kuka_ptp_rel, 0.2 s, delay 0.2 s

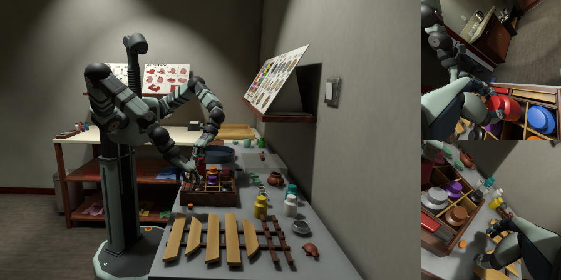R joints 145 33 5 109 9 -1 -41, 538 -292 906, 0 -1 -100, 97 24 0, 45, tips 13 10 104, 20 68 105, 6 69 106, -8 34 55. L joints 125 -7 31 74 -21 -44 -63, 492 -106 941, -1 0 -100, 20 98 0, 25, tips 12 -19 105, 20 -57 105, 5 -58 105, -8 -36 48. Torso joints 668. Base. Camera 967 -995 1282, -42 87 -25, 90 44 1

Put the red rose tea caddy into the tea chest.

R: PTP_REL {A1 -0.10, A2 -0.02, A3 0.03, A4 -0.12, A5 -0.01, A6 -0.06, A7 0.01}
R: GRIP(46.0)
L: PTP_REL {A1 -0.05, A2 -0.04, A3 -0.07, A4 -0.13, A5 -0.01, A6 -0.03, A7 -0.11}
L: GRIP(10.1)
